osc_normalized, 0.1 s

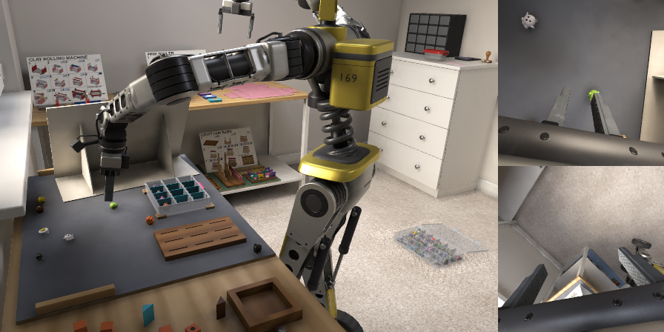R 586 -317 422, 15 0 -99, -88 -45 -13, 110. L 408 486 72, 11 13 -99, 77 -64 0, 33. Base. Camera -460 1099 551, 52 -77 -37, -82 -57 1

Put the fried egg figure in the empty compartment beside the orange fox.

[0.000, 0.000, 0.000, 0.000, 0.000, 0.000, -1.00, 0.049, 0.156, -0.003, 0.040, -0.033, -0.049, 0.39, 0.000, 0.000, 0.000]
